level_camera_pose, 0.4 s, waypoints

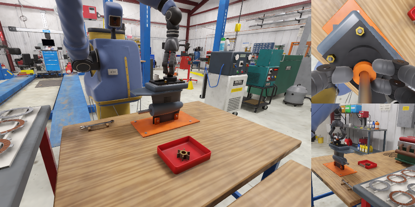R 79 104 764, -1 100 0, -30 0 -96, 26, tips 0 -26 158, 15 22 159, -15 23 160. Camera 384, 1 33 94, 100 -2 0
R520526441499600500470500404026t500500500i500500500m500500500

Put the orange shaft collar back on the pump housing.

R520526441499600501471500404030t500497500i500503500m500502500
